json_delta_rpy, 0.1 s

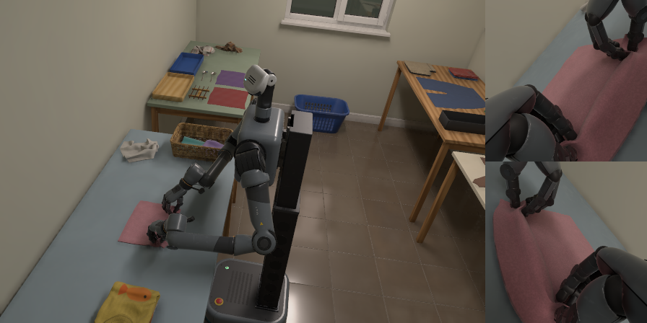R 404 85 822, 6 3 -100, 79 61 6, 5, tips 17 39 123, 25 60 124, 6 60 125, -14 61 123. L 403 271 827, 7 -5 -100, -86 50 -9, 5, tips 16 -38 123, 24 -58 125, 6 -61 124, -14 -58 121. Base. Camera -18 1423 2098, 7 -82 -57, -98 -15 9

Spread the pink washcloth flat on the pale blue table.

{"right": {"position": {"x": -2.8, "y": 0.0, "z": -1.3}, "rotation": {"roll": 0.7, "pitch": -1.2, "yaw": -0.1}, "grip": 0.44, "thumb": {"thumb_x": 0.0, "thumb_y": -3.6, "thumb_z": -0.7}, "index": {"index_x": -0.1, "index_y": 1.3, "index_z": -0.4}, "middle": {"middle_x": 0.0, "middle_y": 1.6, "middle_z": -0.5}}, "left": {"position": {"x": -2.4, "y": -0.6, "z": -1.2}, "rotation": {"roll": -0.6, "pitch": -1.1, "yaw": 0.0}, "grip": 0.42, "thumb": {"thumb_x": 0.1, "thumb_y": 1.3, "thumb_z": -0.4}, "index": {"index_x": -0.1, "index_y": -2.2, "index_z": -0.2}, "middle": {"middle_x": 0.0, "middle_y": -2.4, "middle_z": 0.0}}}
